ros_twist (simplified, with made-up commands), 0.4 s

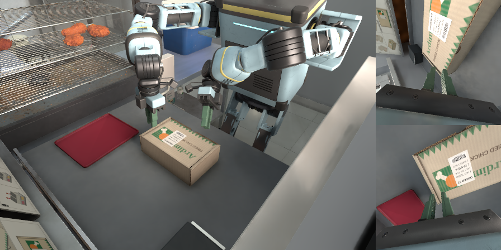R 558 -111 128, 0 0 -100, 18 98 0, 16. L 439 37 126, 68 40 -62, -68 0 -74, 16. Base. Camera 979 409 630, -60 -51 -61, -66 75 3

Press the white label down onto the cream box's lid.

right_twist: {linear: {x: -0.014, y: 0.176, z: -0.063}, angular: {x: 0.00, y: 0.00, z: 0.00}}
right_gripper: {position: 0.016}
left_twist: {linear: {x: 0.009, y: 0.229, z: 0.040}, angular: {x: 0.00, y: 0.00, z: 0.00}}
left_gripper: {position: 0.016}
cmd_vel: {linear: {x: 0.000, y: 0.000}, angular: {z: 0.000}}
